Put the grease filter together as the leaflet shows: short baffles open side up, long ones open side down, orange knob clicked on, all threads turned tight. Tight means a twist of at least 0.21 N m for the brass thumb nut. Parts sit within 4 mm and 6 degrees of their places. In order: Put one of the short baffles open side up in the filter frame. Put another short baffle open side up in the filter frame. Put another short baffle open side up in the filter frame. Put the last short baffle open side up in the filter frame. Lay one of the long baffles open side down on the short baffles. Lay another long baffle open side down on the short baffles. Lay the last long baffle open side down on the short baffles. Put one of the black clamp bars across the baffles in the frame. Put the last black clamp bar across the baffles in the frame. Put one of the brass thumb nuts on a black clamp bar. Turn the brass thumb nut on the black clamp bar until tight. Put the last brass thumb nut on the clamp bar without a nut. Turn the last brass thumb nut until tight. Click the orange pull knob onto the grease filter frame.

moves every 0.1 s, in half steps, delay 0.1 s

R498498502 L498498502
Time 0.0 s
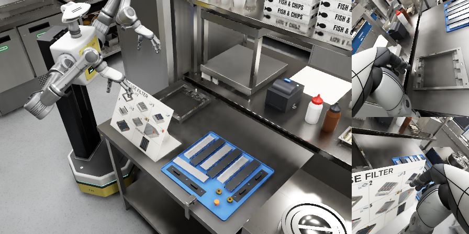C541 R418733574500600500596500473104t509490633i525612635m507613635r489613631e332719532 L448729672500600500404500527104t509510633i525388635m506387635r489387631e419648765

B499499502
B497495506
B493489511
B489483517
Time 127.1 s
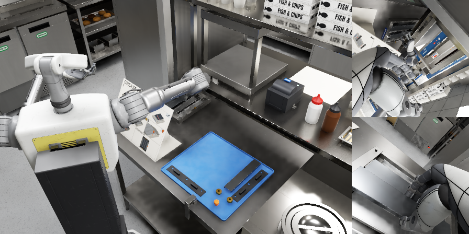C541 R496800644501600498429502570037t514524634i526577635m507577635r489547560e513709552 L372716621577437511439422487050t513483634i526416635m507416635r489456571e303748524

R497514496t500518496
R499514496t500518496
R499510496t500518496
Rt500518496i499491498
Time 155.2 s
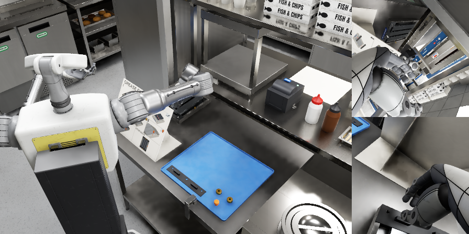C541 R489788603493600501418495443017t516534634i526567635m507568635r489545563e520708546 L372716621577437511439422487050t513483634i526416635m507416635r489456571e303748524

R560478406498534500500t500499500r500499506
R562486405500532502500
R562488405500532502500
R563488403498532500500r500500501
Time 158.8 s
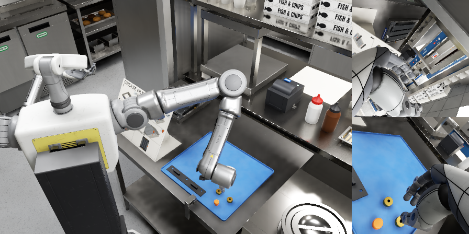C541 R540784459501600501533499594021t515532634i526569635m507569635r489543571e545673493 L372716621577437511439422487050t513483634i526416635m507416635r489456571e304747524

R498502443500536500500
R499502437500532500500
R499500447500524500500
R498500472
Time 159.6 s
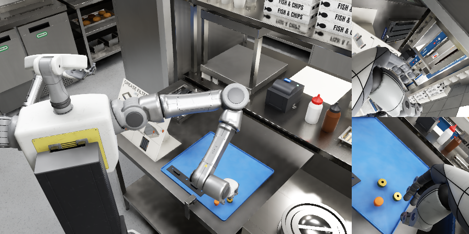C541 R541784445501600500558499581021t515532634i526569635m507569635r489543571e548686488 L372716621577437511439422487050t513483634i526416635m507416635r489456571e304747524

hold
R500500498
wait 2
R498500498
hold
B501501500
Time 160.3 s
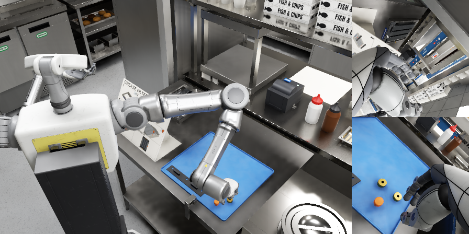C541 R541785445501600500558499581021t515532634i526569635m507569635r489543571e548686488 L372716621577437511439422487050t513483634i526416635m507416635r489456571e304747524

B507504500
B518510501
B530517501
B540523501
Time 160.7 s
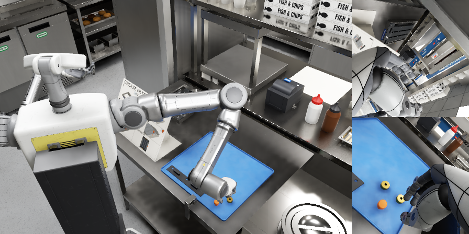C541 R537785448500600501558499581021t515532634i526569635m507569635r489543571e545686491 L369715624577438511439422487050t513483634i526416635m507416635r489456571e301747527

B548527501
B551529502
B551530502
B548528501
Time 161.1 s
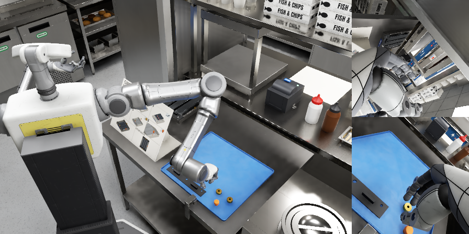C541 R520784468501600500558499582021t515532634i526569635m507569635r489543571e529686508 L349717643577437512439422487050t513483634i526416635m507416635r489456571e285747543

B541523501
B531518501
B520511501
hold
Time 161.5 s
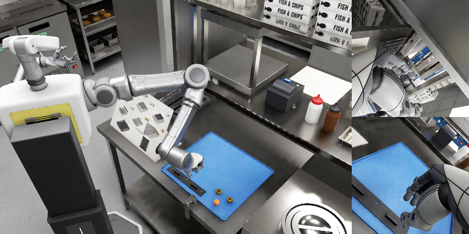C541 R507784482501600500558499582021t515532634i526569635m507569635r489543571e515686523 L336717657577437512439422487050t513483634i526416635m507416635r489456571e270747558

hold
B500500500
R500506498 L500504498
R493516506e499514504 L491522504e503514504
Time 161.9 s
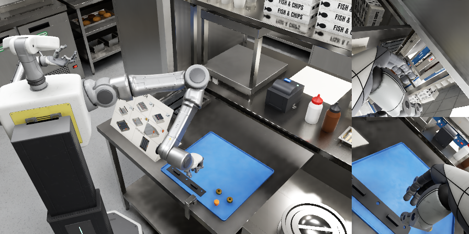C541 R507785481501600501558499582021t515532634i526569635m507569635r489543571e513686525 L337716656577438511439422486050t513483634i526416635m507416635r489456571e269747559

R493530504e500532502 L491538504e502532502
R498542498e500542500 L498544498e502542502
R501542496e500540500 L503538493e502540502
R501532496e498530502 L503528493e501536504
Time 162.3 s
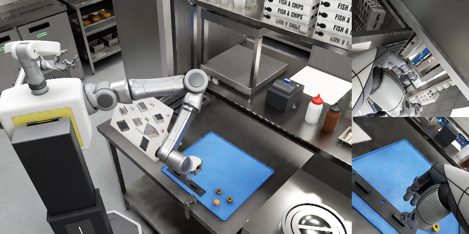C541 R506793483501600500557499582021t515532634i526569635m507569635r489543571e513692525 L336725657577437512439422487050t513483634i526416635m507416635r489456571e269753560

R499514496 L499512496e499520504
hold
hold
hold
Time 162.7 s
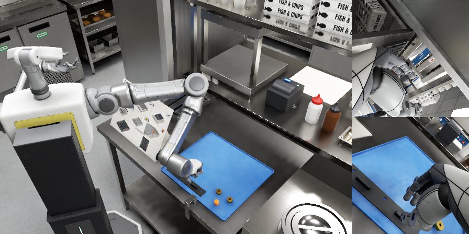C541 R506796483501600500558499582021t515532634i526569635m507569635r489543571e513697526 L336727657577437512439422487050t513483634i526416635m507416635r489456571e269758560

hold
R503512495500510500500
R505524493500520500500e503506493
R505528493500524502500e503508493
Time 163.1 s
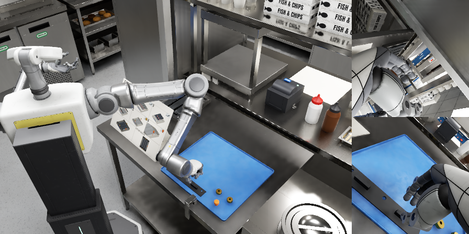C541 R507798482501600500562499579021t515532634i526569635m507569635r489543571e513698526 L336728657577437512439422487050t513483634i526416635m507416635r489456571e269758560

R504526491500524502500
R501524496500516500500
R500518498
R500516498
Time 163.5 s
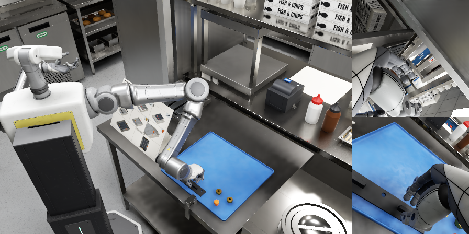C541 R508803481500600500572500569021t515532634i526569635m507569635r489543571e514701524 L336728657577437512439422487050t513483634i526416635m507416635r489456571e269758560

R500516498
hold
R497502496
hold
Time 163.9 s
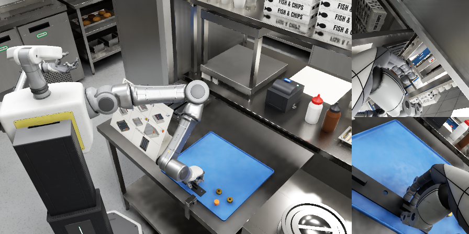C541 R508806481500600500572500569021t515532634i526569635m507569635r489543571e514704524 L336728657577437512439422487050t513483634i526416635m507416635r489456571e269758560

hold
R500500498t500501500m500498500
Rt501504501i500497501m500495500
Rm500495500
Rt501504500i500495500m500495500
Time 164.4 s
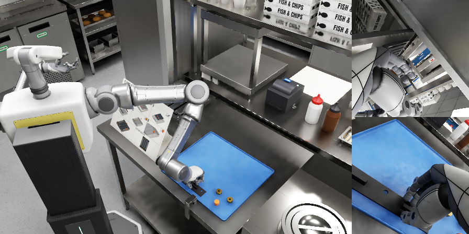C541 R508807481500600500572500569017t516534635i526568636m507566636r489543571e514704524 L336728657577437512439422487050t513483634i526416635m507416635r489456571e269758560

Rt501506500i500493500m500495500
Rt501506500i500494500m500495500
Rt501505500i500494500m500494500
Rt500500499i500493499m500499499
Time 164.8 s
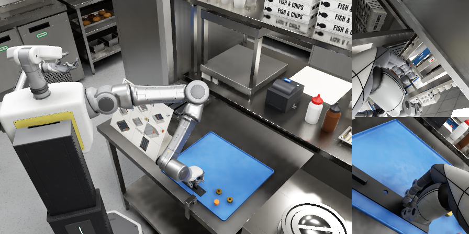C541 R508806481500600500572500569006t517539635i526561636m507561636r489543571e514704524 L336728657577437512439422487050t513483634i526416635m507416635r489456571e269758560

Rt501507498i499496499m499497498
R500494498t502518494i498494497m499493496r500500498
R498468502t503528490i497491496m499489495r500500497
R502440508500498500500t503528489i497488495m499488494r500500497
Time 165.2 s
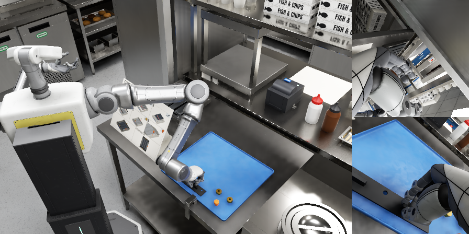C541 R508805482500600500572500569003t517540635i526560636m507560635r489543570e514704524 L336728657577437512439422487050t513483634i526416635m507416635r489456571e269758560

R516424525t503526489i497486494r500500497
R533422542500496500500t503525489m499487494r500500497
R551440559500496500500t503525489r500500497
R563462568500494500500t502526489m500488494r500501497
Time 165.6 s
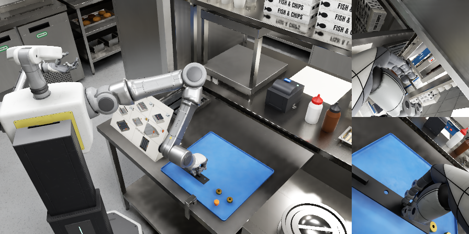C541 R513790489500600499570500571002t517541634i526560636m506559635r489544566e512685528 L336728657577437512439422487050t513483634i526416635m507416635r489456571e269758560

R571480575502494500500t502526489r500501497
R569488577502492500500t502526489r500501497
R563494585500490500500t502526489
R555494588500490500500t502526489r500501498
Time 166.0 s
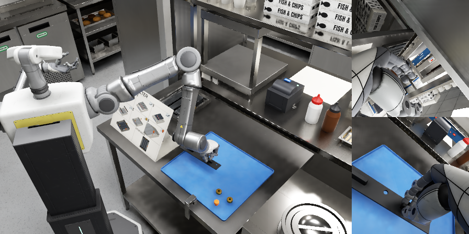C541 R528787506500600500566500575002t517541634i526559636m507559635r489545562e506668533 L336728657577437512439422487050t513483634i526416635m507416635r489456571e269758560

R548494592502488500500t502526489
R543496595502486500500t502526489r500502499
R539498598502486500500t502526489
R535498599502486498500t502526489
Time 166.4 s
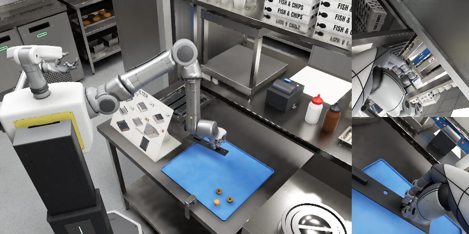C541 R539786527499600500559501581002t517541634i526559636m507559635r489546560e502660534 L336728657577437512439422487050t513483634i526416635m507416635r489456571e269758560

R531498600500486498500t502526489
R529496600500484500500t502526489
R527496601502484500500t502526489
R525498601502484500500t502526489
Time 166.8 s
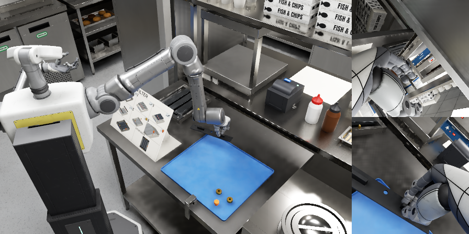C541 R546786549499600499549501587002t517541634i526559636m507559635r489547560e501657535 L336728657577437512439422487050t513483634i526416635m507416635r489456571e269758560

R523500601502484500500t502526489
R524500603502484498500t502526489
R522498604502484498500t502526489
R519498602502486500500t502526489
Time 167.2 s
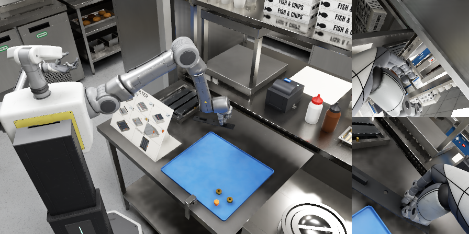C541 R552787573500600499538501592002t517541634i526559636m507559635r489547560e502661536 L336728657577437512439422487050t513483634i526416635m507416635r489456571e269758560

R516496603502488500500t502526489
R510496604502490500500t502526489
R503496604502494500500t502526489
R496496605t502526489
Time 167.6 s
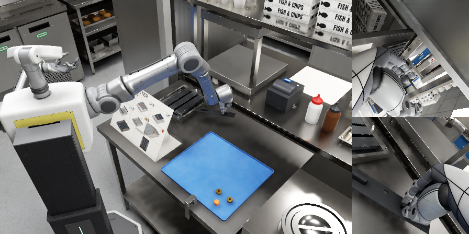C541 R555787596499600499530501595002t517541634i526559636m507559635r489547560e505668537 L336728657577437512439422487050t513483634i526416635m507416635r489456571e269758559

R487496603502502500500t502526489
R480496598502506500500t502526489
R477496574502508500500t502526489
R476494552502508500500t502526489
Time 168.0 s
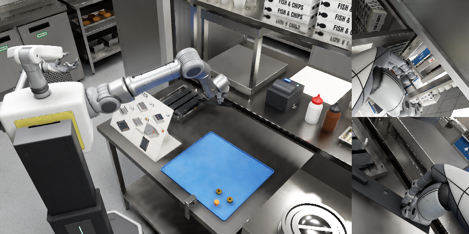C541 R552787618500600499533501594002t517541634i526559636m507559635r489547560e507676540 L336728657577437512439422487050t513483634i526416635m507416635r489456571e269758559

R476492540502508500500t502526489e505528503
R475494538502510500500t502526489e505530497
R465496540502514500500t502526489
R445492561502524500500t502526489
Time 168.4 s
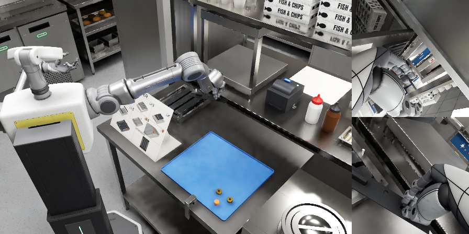C541 R548786628500600499540501592002t517541634i526559636m507559635r489547560e508681541 L336728657577437512439422487050t513483634i526416635m507416635r489456571e268759560

R429494572502532500500t502526489
R422488576502534500500t502526489
R427492573502532500500t502526489
R436502567500528500500t502526489
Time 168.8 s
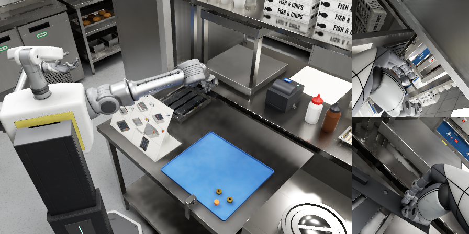C541 R533785644500600500560500580002t517541634i526559636m507559635r489547560e509690544 L336728657577437512439422487050t513483634i526416635m507416635r489456571e269758560

R452514555500522500500t502526489
R474526540t502526489
R490526522t502526489
R497512507t502526489
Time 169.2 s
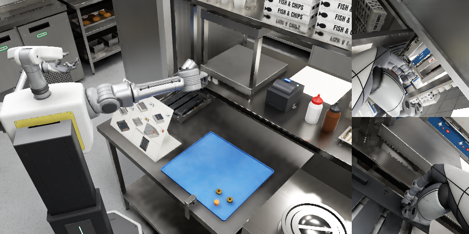C541 R525790655499600499570501572002t517541634i526559636m507559635r489547560e507706551 L336728657577437512439422487050t513483634i526416635m507416635r489456571e269759560

Rt502526489
Rt502526489
R499496496500502500500t502526489
Rt502526489
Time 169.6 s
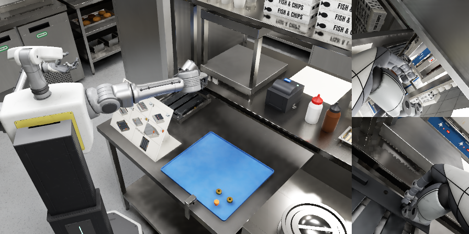C541 R525790656500600500570500572002t517541634i526559636m507559635r489547560e506708553 L336728657577437512439422487050t513483634i526416635m507416635r489456571e268759559

Rt502526489
R504502497502498500500t502526489
R512510498506498501500t501526489
R514518497509498502500t501526489
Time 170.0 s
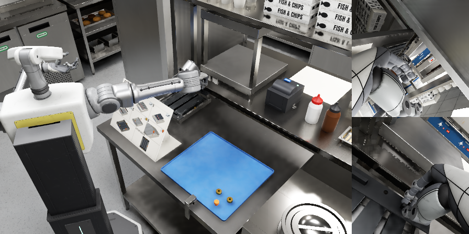C541 R526791656500600500570500572002t517541634i526559636m507559635r489547560e506709553 L336728657577437512439422487050t513483634i526416635m507416635r489456571e268759560

R507520496t501526489m499489495
R501520496t501526489
R497520496t501526489
R497520496t501526489
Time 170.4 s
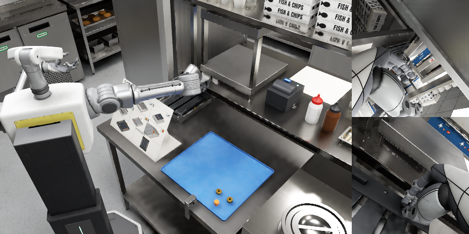C541 R527796656499600503569499572002t517541634i526559636m508559636r489547560e506712552 L336728657577437512439422487050t513483634i526416635m507416635r489456571e268759560

R500518498t501526489
R499514496t501526489
R497506496502500500500t501526489m498489494
Rt501526489
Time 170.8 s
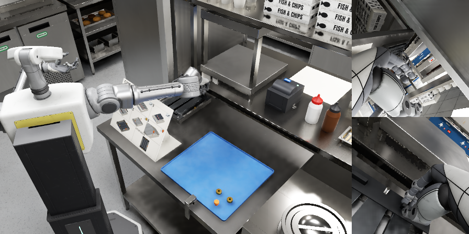C541 R527800656499600503569498572002t517541634i526559635m508559635r489547560e505716552 L336728657577437512439422487050t513483634i526416635m507416635r489456571e268759560

Rt501526489
Rt501526489
Rt501515495i498493497m500494497
R500498498t500501500i500499500m500499500
Rt500499500i500501500m500501500
hold
R499484494500498500500t500500499i500501500m500501500
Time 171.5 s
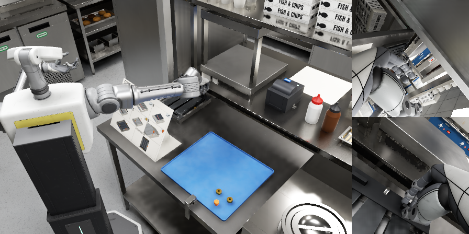C541 R527800656499600504569498572005t517539635i526560636m507560635r489547560e505716552 L336728657577437512439422487050t513483634i526416635m507416635r489456571e269759560

R499456488500490500500i500501500m500501500
R505434474498480500500t499496500i500505500m500505500
R513430456498470500500t499493500i500508500m500508500r500498505
R519440445500464500500t499491500i500510500m500510500r500497507
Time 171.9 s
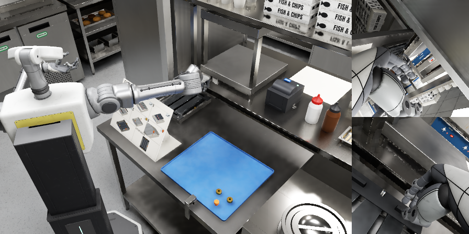C541 R528793654499600503563498577009t516538634i526562636m507562635r489547560e507708549 L336728657577437512439422487050t513483634i526416635m507416635r489456571e269759560

R524456438500462500500t498490500i500510500m500510500r500497507
R527470433498462500500m500508500r500499506
R527478425498462500500
R521484416500466500500
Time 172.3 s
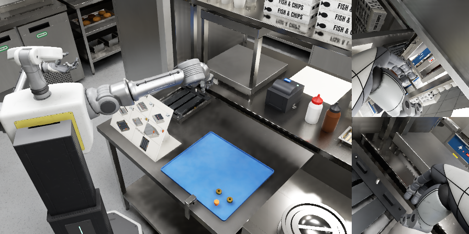C541 R533783642498600502540499592032t515526635i526575636m507575635r489543569e508687542 L336727657577437512439422486050t513483634i526416635m507416635r489456571e269759560

R512486403500472500500i499501500r500500501
R502490391500476502500
R494494385500484500500
R487500382500490498500
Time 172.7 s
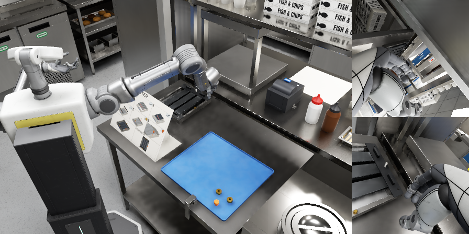C541 R537781623497600502518499598035t514525635i525576636m507577635r489544571e504670541 L336728657577437512439422487050t513483634i526416635m507416635r489456571e269759560

R483504383498492500500
R482504385498494500500
R482506385
R480506386
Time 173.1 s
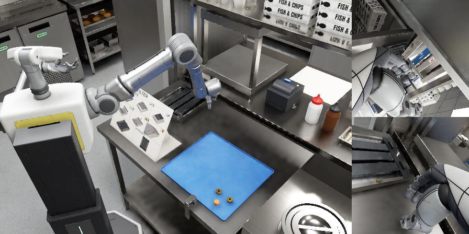C541 R535781599499600502511498599036t514525635i525576636m507577635r489544571e499658540 L336728657577437512439422487050t513483634i526416635m507416635r489456571e269758560

R478508386
R476508386496502503500
R476508386
R478508388498502500500
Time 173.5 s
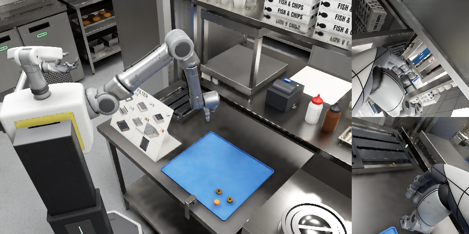C541 R531783575499600502512498599036t514525635i525576636m507577635r489544571e496654540 L336728657577437512439422487050t513483634i526416635m507416635r489456571e269758560

R480508388
R483508389498504502500
R487508388
R489506388500504500500
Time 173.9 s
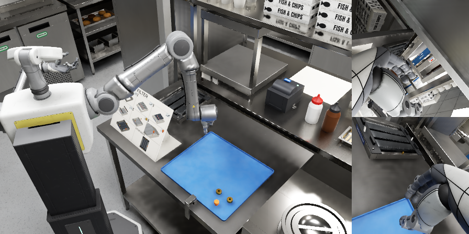C541 R527784551498600501514499599036t514525635i525576636m507577635r489544571e497655540 L336728657577437512439422487050t513483634i526416635m507416635r489456571e269758560

R493506389500504500500
R499506388498504500500
R503504387498506500500
R509504388500508500500
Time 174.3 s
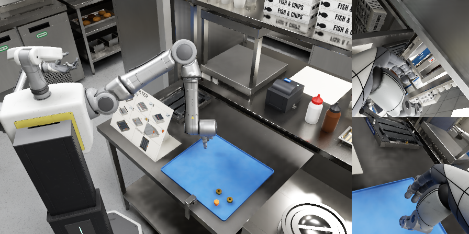C541 R526786527499600501517499599036t514525635i525576636m507577635r489544571e502662538 L336728657577437512439422487050t513483634i526416635m507416635r489456571e269758560

R518504390500508500500
R524504393498508500500
R531502395498508500500
R537502396500508498500
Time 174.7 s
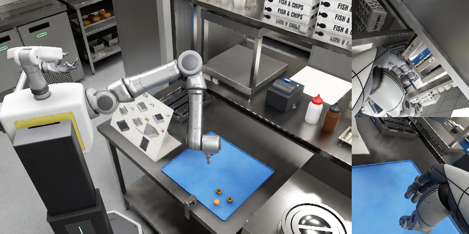C541 R529787503498600501522499597036t514525635i525576636m507577635r489544571e508674531 L336728657577437512439422487050t513483634i526416635m507416635r489456571e269758560

R544500397500510498500
R548500398498512498500
R549502402500510498500
R545508405500508498500
